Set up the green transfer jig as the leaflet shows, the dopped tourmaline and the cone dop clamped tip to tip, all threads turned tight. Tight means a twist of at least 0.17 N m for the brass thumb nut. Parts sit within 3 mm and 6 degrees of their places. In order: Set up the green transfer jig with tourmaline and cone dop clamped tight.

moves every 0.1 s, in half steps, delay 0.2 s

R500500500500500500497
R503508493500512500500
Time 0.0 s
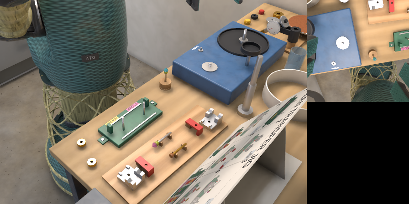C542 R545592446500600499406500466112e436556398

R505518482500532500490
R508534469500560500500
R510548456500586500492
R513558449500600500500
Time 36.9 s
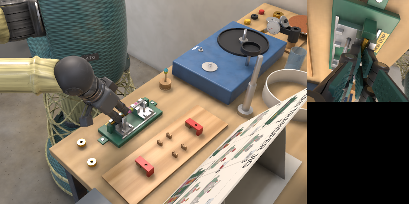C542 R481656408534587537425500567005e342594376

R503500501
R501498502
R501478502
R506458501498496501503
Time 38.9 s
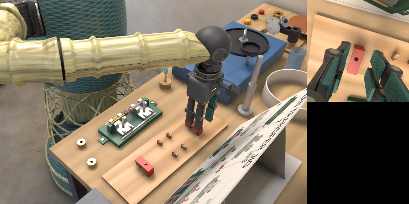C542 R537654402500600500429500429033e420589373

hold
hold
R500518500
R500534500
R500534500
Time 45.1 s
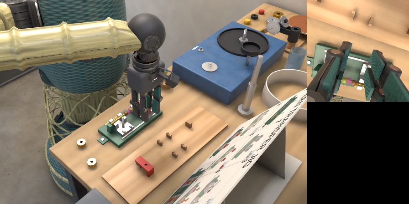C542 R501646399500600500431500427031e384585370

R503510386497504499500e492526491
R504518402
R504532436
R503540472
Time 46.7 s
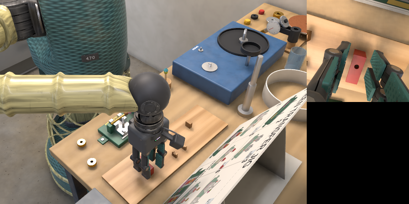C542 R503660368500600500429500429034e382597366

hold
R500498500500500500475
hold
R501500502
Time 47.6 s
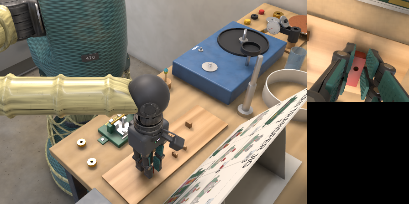C542 R503661368500600500429500429019e382598366

R496428509
R491416523
R475434554500498500500
R460464585501496502500
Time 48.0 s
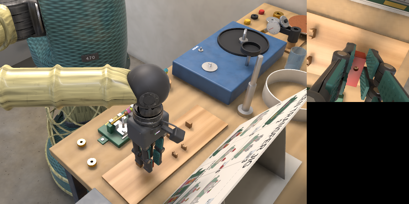C542 R502652369500600500429500429019e381593367

R450486601501494502500e460488509
R450496603
R454510596503496501500
R462520579
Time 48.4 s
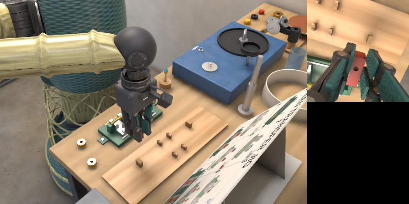C542 R495643384500600499431500428019e375587370

R476532551501498502500
R488536522
R497526507
R500510500
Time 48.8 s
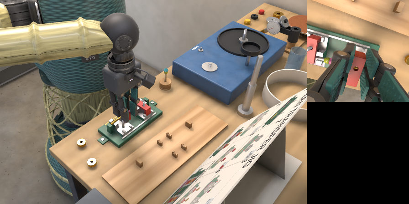C542 R486647401500600499433500426019e370586371

hold
hold
R500504500
R500508500
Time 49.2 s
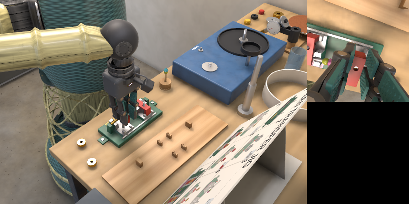C542 R486650402500600500433500426019e370588371

R500508500
R500508500
R501510502
R501510502
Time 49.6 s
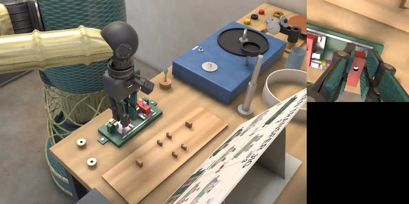C542 R486652402500600500433500426019e370588370

R500510500
R500510500
R500510500
R501510502
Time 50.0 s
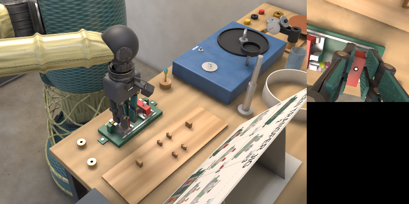C542 R486654402500600500433500426019e370589370

R500510500
R500510500
R500506500
hold
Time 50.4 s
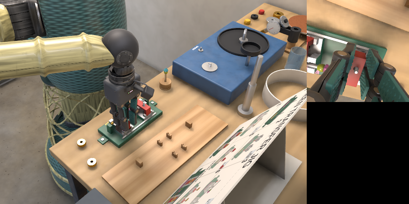C542 R486656402500600500433500426019e370590370

hold
R500502500500500500510
R500498500500500500509
R500478500
R497456495500498500508e492488505
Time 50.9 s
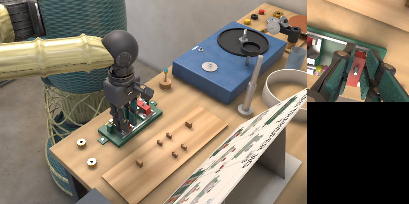C542 R486657402500600499433500426020e370591369

R475452468500494500500
R452462436501492502519
R434478416503490501500
R431496411500486500508
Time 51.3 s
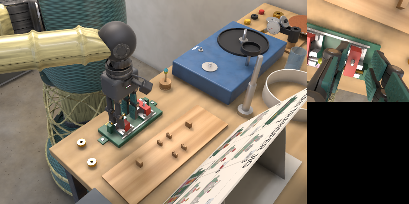C542 R484650399500600499434500425037e366589371

R438518418500488500500
R449534431498490501500
R470544460498494501500
R490542488
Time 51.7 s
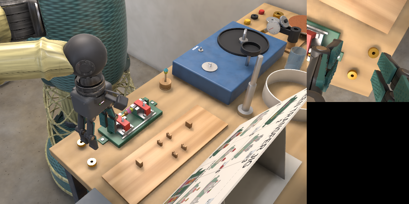C542 R470648380500600501441501419056e349594373

R499528498e500516496
R501512502e500514496
R501502502e499504498
hold
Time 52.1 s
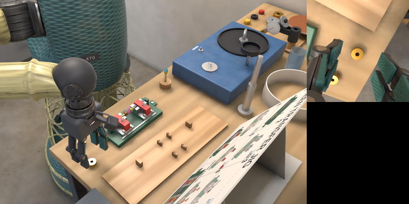C542 R466656375500600500443500418056e345599373

hold
hold
R500508500500500500489
R499520503500500500482
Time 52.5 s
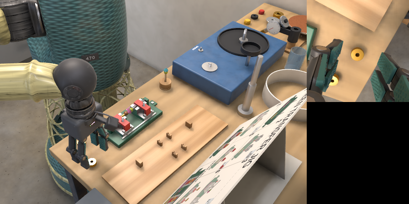C542 R466657375500600500443500418056e345600373

R499534503
R501542502
R501538502
R500528500
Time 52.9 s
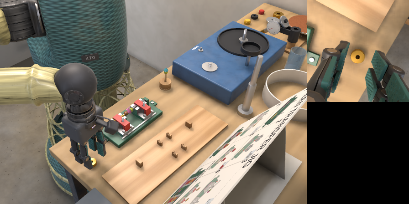C542 R466661375500600500443500418038e345601372

hold
hold
R501500502500500500473
hold
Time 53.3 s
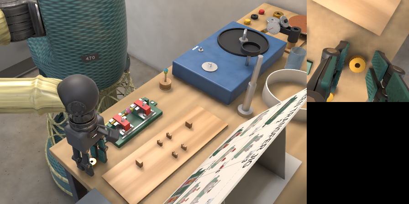C542 R466667375500600500443500418038e345604372

hold
hold
hold
hold
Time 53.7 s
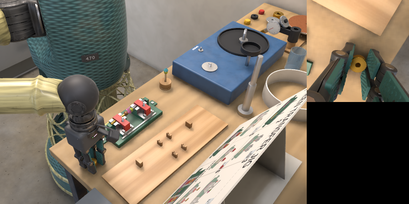C542 R466667375500600500443500418021e345604372

R500474500
R501446502
R506418510500498500500e504466507
R516410521500492500500e515462505
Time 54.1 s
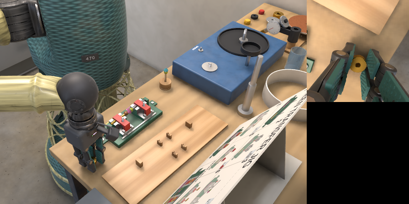C542 R466664375500600500443500418021e345603372

R538432552500482500500e541464497
R558464584500474500500e569470489
R570488598499470503500e585476484
R566498596500468500500
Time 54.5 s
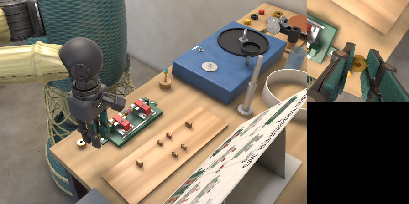C542 R471648384501600500451500413021e349595373

R549508573502476499500
R530514547502486499500
R515512524502492499500
R506506506
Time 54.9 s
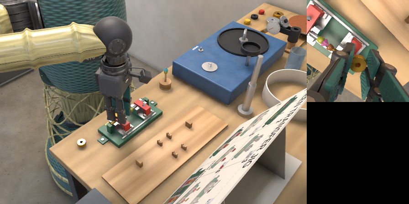C542 R483648401500600499469499405021e366591370

hold
R500502500
hold
hold
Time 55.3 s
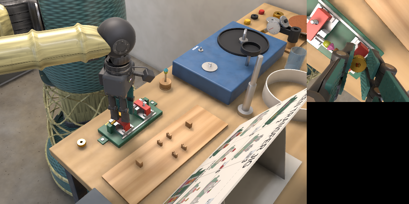C542 R485650403500600500471500404021e368592369

hold
R500504500
R498508501
R498510501
R500510500
